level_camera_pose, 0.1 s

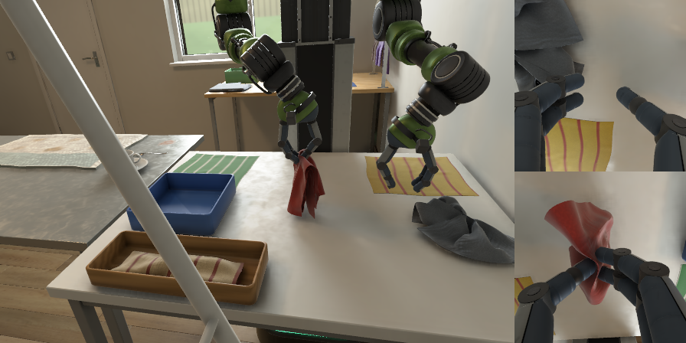R 76 297 713, 0 100 0, -98 -1 19, 0, tips 0 -13 144, 12 4 146, -12 3 146. L 302 346 640, 0 100 1, -97 0 22, 34, tips 0 26 145, 12 -25 147, -12 -25 147. Base. Camera 451, -3 42 91, 100 7 0
R519574428500600500402499519000t500500500i500500500m500500500 L575587410500600501403500522034t500500500i500500500m500500500 B500500500

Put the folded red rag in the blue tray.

R516574429t500522488i500483491m500483490 Lt500500501i500499500
